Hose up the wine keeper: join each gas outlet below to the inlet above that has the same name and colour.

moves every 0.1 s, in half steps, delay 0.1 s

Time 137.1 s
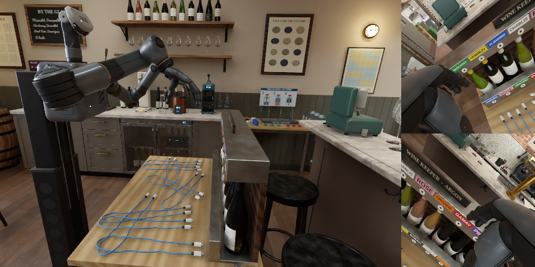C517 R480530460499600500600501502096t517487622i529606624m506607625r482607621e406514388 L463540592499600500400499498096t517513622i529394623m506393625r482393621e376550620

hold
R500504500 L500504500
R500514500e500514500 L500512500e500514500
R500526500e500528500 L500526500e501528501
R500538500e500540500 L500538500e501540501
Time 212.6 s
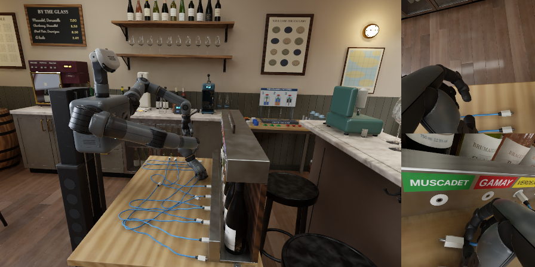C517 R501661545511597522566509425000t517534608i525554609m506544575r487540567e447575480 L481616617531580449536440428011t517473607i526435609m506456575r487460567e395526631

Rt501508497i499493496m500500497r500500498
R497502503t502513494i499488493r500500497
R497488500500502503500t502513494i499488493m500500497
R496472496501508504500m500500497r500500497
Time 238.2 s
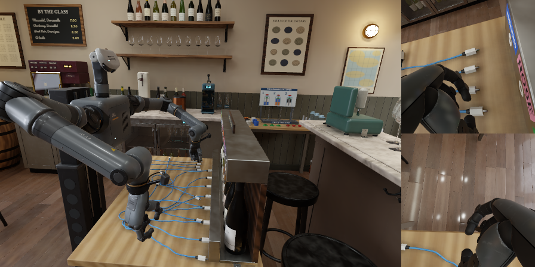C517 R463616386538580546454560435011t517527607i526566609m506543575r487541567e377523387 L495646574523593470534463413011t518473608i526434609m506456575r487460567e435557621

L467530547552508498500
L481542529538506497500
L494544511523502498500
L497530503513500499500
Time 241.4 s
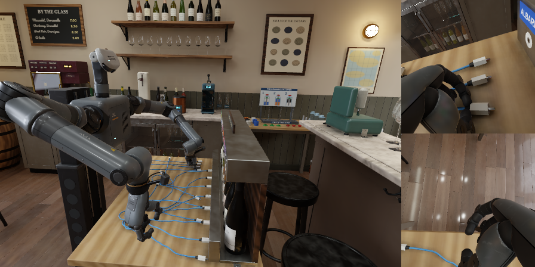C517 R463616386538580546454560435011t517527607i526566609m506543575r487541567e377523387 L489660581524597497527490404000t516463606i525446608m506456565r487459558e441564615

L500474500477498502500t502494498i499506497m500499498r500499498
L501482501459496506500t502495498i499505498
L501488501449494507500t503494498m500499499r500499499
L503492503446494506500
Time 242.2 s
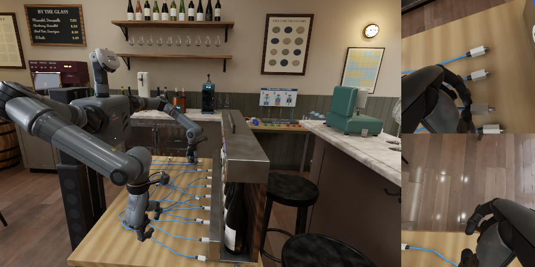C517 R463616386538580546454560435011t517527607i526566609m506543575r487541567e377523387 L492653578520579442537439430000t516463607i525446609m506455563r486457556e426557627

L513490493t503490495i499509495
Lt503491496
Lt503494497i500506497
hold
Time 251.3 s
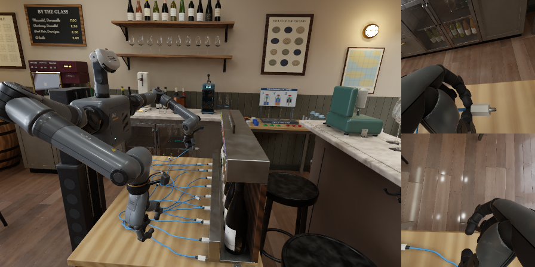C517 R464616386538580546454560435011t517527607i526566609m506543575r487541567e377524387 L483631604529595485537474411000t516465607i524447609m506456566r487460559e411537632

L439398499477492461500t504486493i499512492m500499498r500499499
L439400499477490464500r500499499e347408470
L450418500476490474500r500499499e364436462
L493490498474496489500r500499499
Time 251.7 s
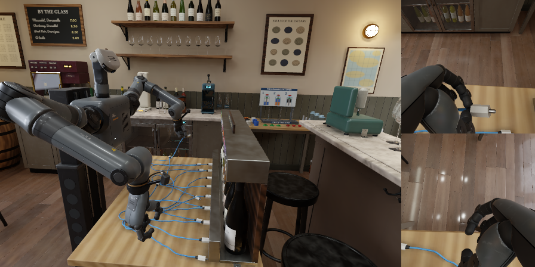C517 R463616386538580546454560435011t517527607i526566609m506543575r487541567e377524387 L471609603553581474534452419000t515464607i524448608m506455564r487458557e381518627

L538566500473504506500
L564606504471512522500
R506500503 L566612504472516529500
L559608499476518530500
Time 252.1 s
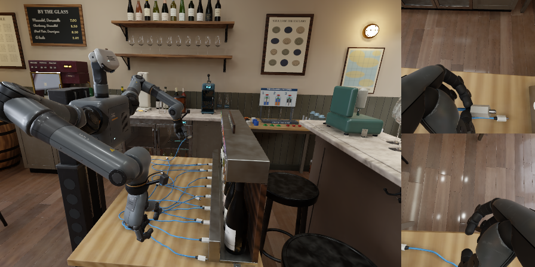C517 R464616386538580546454560435011t517527607i526566609m506543575r487541567e377523387 L480626602542577453535438430000t515464607i524448608m506455564r486458557e397528632

L554604496481520529500
L551592496486516521500
L548584499492512515500
L537564501497508508500
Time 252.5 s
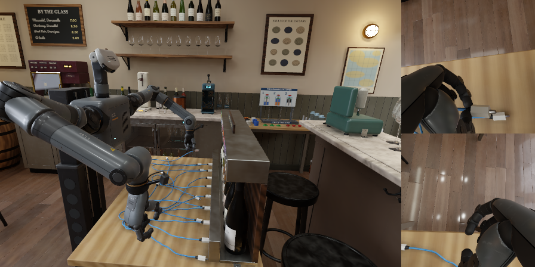C517 R463616386538580546454560435011t517527607i526566609m506543575r487541567e377523387 L490646601522577440538436433000t515464607i524448608m506455564r486458557e417545631

L527548500
L513524499501500501500
Lt503489495i499510494r500499500
L500498500t503492497i499507496m500500499
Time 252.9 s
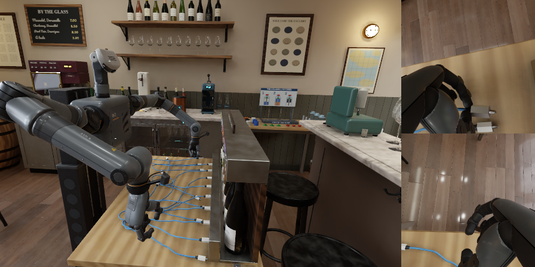C517 R463616386538580546454560435011t517527607i526566609m506543575r487541567e377523387 L494653601519577439538437433000t515464607i524448609m506455564r486458557e422551630

Lt503494498i500506497
hold
Lt503493497
L500498500
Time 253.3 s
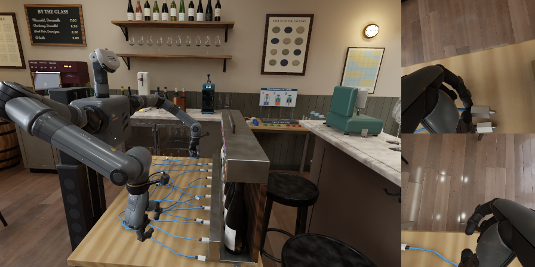C517 R463616386538580546454560435011t517527607i526566609m506543575r487541567e377523387 L494653601520577439538437433000t515465608i524447609m506455563r486457557e422551630

hold
L501498501
hold
hold
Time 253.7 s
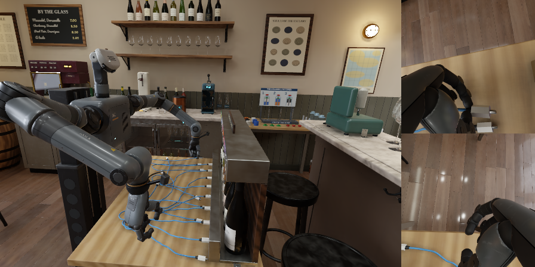C517 R463616386538580546454560435011t517527607i526566609m506543575r487541567e377523387 L494652601520577439538437433000t515465608i524447609m506455563r486457557e422551630

hold
L520502498500498500500e519504494
L543506496499494501500
L555508495498492504500
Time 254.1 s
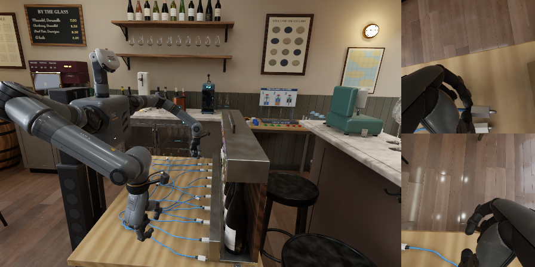C517 R463616386538580546454560435011t517527607i526566609m506543575r487541567e377523387 L500653601521577439541437434000t515465608i524447609m506455563r486457557e425552628

L555508495500492506500
L545506496498494504500t503491496i499508495
L534504498499496501500t503489495i499509494
L521502499t503488494i499510493
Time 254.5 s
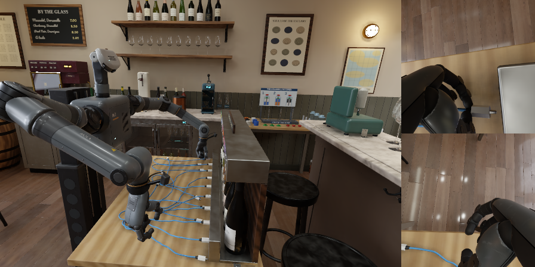C517 R463616386538580546454560435011t517527607i526566609m506543575r487541567e377523387 L509655600521577439545437436000t515464608i524447609m506455563r486457557e433558623

L516500499t503490495i499509494
L516498496496500493500t503493497i499506497
L519494496493500487500
L524492494493500487500t504492496i499509495
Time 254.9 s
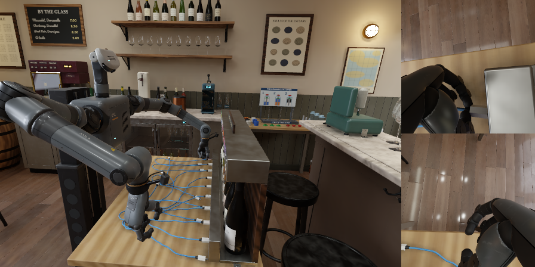C517 R463616386538580546454560435011t517527607i526566609m506543575r487541567e377523387 L511654600525574437542434438000t514463607i525446610m506455563r486457557e433559623

L529492493t504491496i499510494
L530494491499500496500t504490495i499512492
L534492487t505490495i499514492
R503504497 L532490484t506490495i499515491
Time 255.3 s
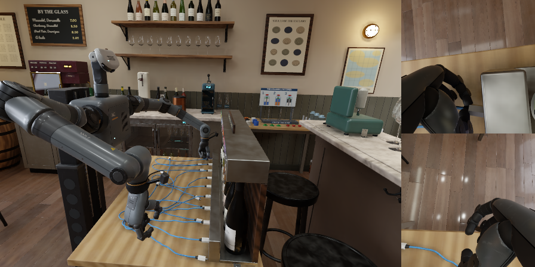C517 R463615386538580546454560435011t517527607i526566609m506543575r487541567e377523387 L513654600526573437541433439000t513461606i525445610m506455563r486457557e434560622

R503504497 L526492487
hold
hold
L510496493
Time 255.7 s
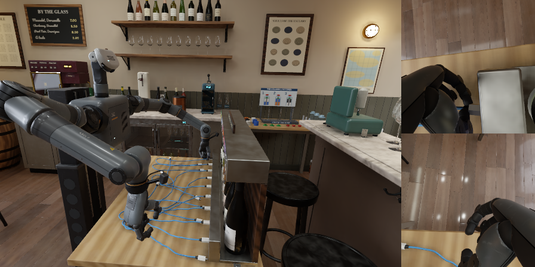C517 R463615386538580546454560435011t517527607i526566609m506543575r487541567e377523387 L513654600526573437542433439000t514461606i525444610m506455563r486457557e434560622

L497498500m500500501
L496500501t504495497i499510493m500500503r500501502
R503500500 L497498500t503505501i500498497m500502507r500503506
L499498499t503510501i501490499m500501507r500501506
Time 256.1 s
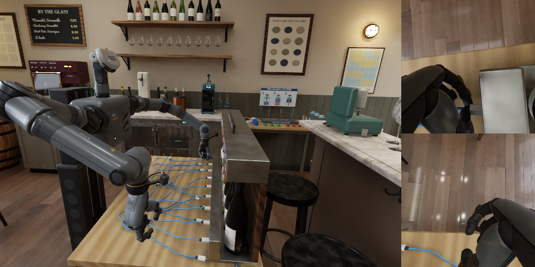C517 R463616385538580546453560435011t517527607i526566609m506543575r487541567e377523387 L513654600526573437540432439000t515463606i525445609m506456566r487458559e433559623

R503500503 L499498501500500500500t502511502i501489500m500500506r500502507
L500500503t502511502i501490501m500499506r500501505
R504500502 L500502503t500505500i500497500
Lt500501500
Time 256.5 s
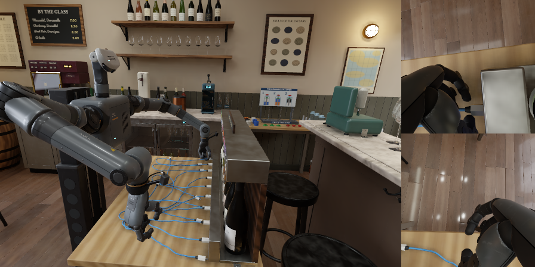C517 R464616386538580546453560435011t517527607i526566609m506543575r487541567e377524387 L513654600527573437541432439013t518475608i526433609m506456574r487460566e432559623

Lt500499499i500501500
hold
L500496500t500499500
R499500499 L494488508
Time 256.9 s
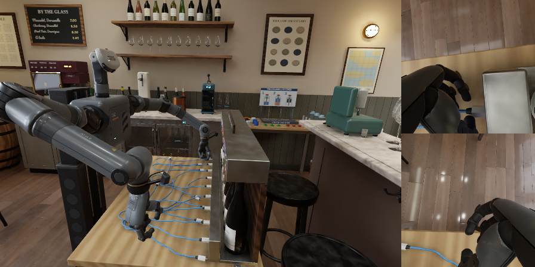C517 R464616386538580546454560435011t517527607i526566609m506543575r487541567e377524387 L512654601527573437541432439012t517474607i526434609m506456575r487460566e432559624

L485476516
R496500498 L466466513501500499500
L448458502506502500500
L430456480520504501500
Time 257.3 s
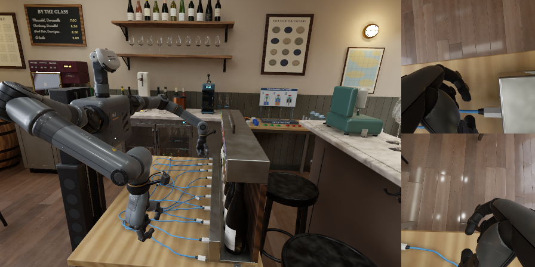C517 R463616386538580546454560435011t517527607i526566609m506543575r487541567e377523387 L505647603527574438540433437011t517473608i526434609m506456575r487460566e425552628

L424462450537508501500
L444478421547510500500
L474494404551508502500
L500508397552508501500e597526446
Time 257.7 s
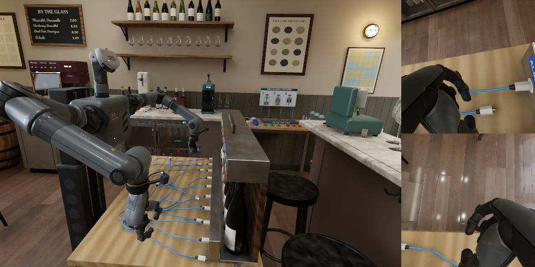C517 R463616386538580546454560435011t517527607i526566609m506543575r487541567e377523387 L493643586523591467535460415011t517473608i526434609m506456575r487460566e426546627

Re497502500 L512518396552508498500e613534422
L513534409545506496500
L508546427538504497500
L503550459524502499500
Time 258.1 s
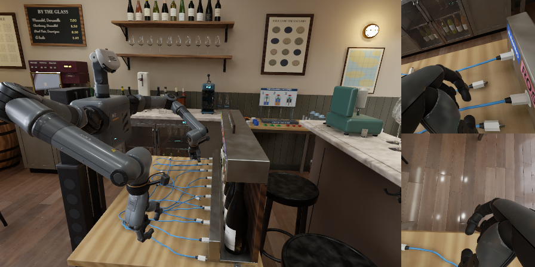C517 R463616386538580546454560435011t517527607i526566609m506543575r487541567e377524387 L495649571524597493531486406011t517473608i526434609m506456575r487460566e448555610

L501548486511502500500
R500498503 L499528501
L499510501
hold
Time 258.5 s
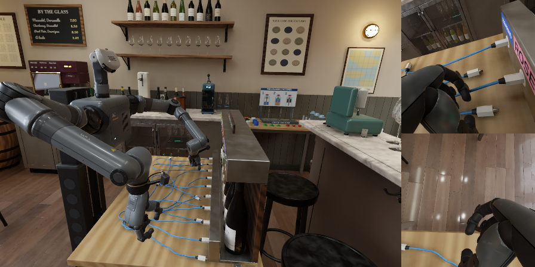C517 R463616386538580546454560435011t517527607i526566609m506543575r487541567e377524387 L495656570524597498530491405011t517473608i526434609m506456575r487460566e451559605

hold
L503514500501502499500
L504528502t500498500i500503500
L504530502500502500500t500496500i500505500
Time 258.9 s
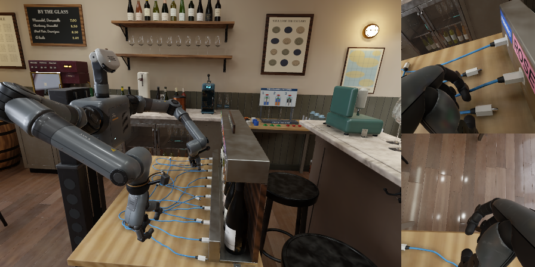C517 R463616386538580546454560435011t517527607i526566609m506543575r487541567e377524387 L496659570524597499529491405011t517473608i526435609m506456575r487460566e451561604

L503526503t500496500
L501516501500502500500t500497500i500505500
Lt500498500i500504501
Lt500498500i500504501
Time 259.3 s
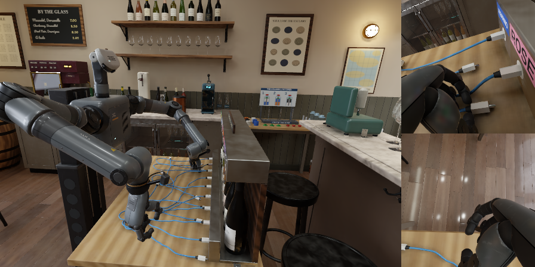C517 R463616386538580546454560435011t517527607i526566609m506543575r487541567e377524387 L496662570525597499528492404004t518469608i525440609m506456575r487460566e452563603

Lt500497500i500505500
Lt500497500i500503500
Lt500496500i500500499
Lt500496500
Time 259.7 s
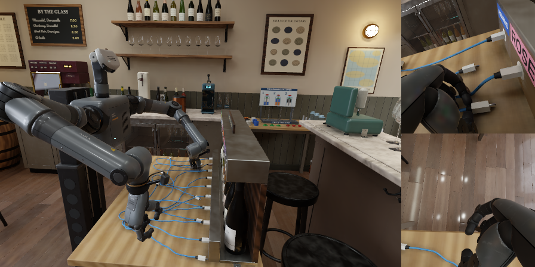C517 R463616386538580546454560435011t517527607i526566609m506543575r487541567e377524387 L496662570525597499528492404000t518466608i525442609m506456575r487460566e452563603

Lt500496500
Lt500496499
L499504499t500500499
L499502499t500496497i499505498m500500499r500500499
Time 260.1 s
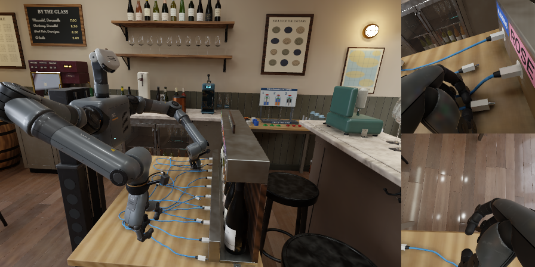C517 R463616386538580546454560435011t517527607i526566609m506543575r487541567e377524387 L496662570525597499528492404000t518462608i525441609m506456575r487460566e452563603

Lt501492495i499510495m500500497r500500497
Lt502488494i499512494
Li499511494m500500497r500500497
Lm500500497r500500497
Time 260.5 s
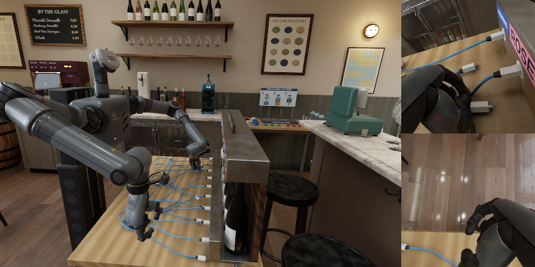C517 R463616386538580546454560435011t517527607i526566609m506543575r487541567e377524387 L496662570524597499528492404000t517460606i525443608m506456572r487460563e452562603

Lm500500497r500500497
Li499511494m500500497r500500497
L500498500m500500497r500500497
L499484499
